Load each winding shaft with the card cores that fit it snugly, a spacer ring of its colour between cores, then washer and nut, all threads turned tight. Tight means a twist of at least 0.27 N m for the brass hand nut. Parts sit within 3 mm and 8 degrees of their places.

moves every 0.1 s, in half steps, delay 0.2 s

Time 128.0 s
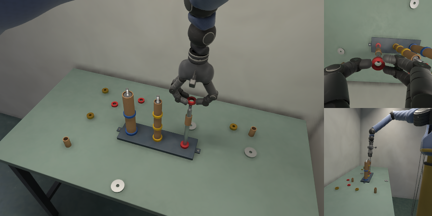C545 R531650406500600499405500531025t500474658i515520660m485523660e541488326

R496524500
R498526498
R498528500
R496528500
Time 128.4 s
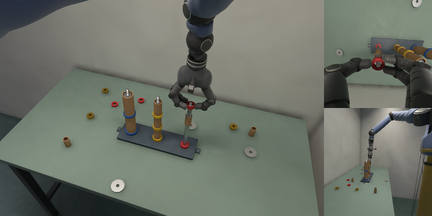C545 R531656406500600498405501531025t500474658i515520660m485523660e542491329

R496530500e507530518
R498534500
R498536500
R498522500
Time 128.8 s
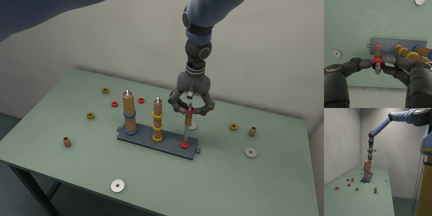C545 R531662406500600498405501531025t500474658i515520660m485523660e543495332

hold
hold
Rt500503499i500497499m500498500
Rt500501500i500499500m500499500
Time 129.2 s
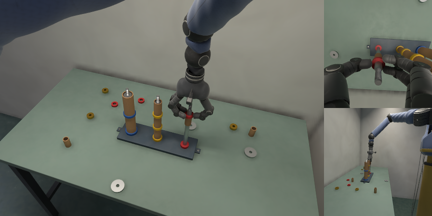C545 R531667406500600498405501531024t500474658i515519660m485523660e543498334

R498496500t500499500i500501500m500501500
Rt500498500i500502500m500502500
Rt500497500i500503500m500503500
R496494500
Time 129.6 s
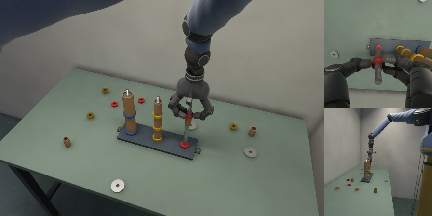C545 R531667406500600499405501531026t500474658i515520660m485523660e543498334

R496474500i500502500
R498450498t500501500i500504500
R498420498t500501500e495466472
R490406504i500503500e493462470
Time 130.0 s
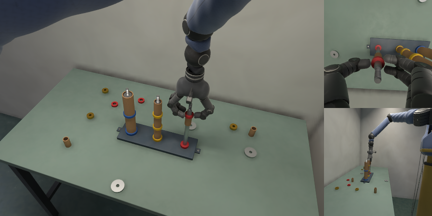C545 R531665406500600499405501531031t500471658i515523660m485526660e543497333

R465418530
R438448555t500500501
R421478574
R417500578e496536580
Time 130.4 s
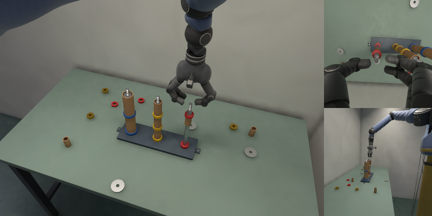C545 R528649408500600499405501531032t500472658i515526660m485526660e541489327

R417516576e496548586
R417524572e494554588
R421536568502500500500
R425548565
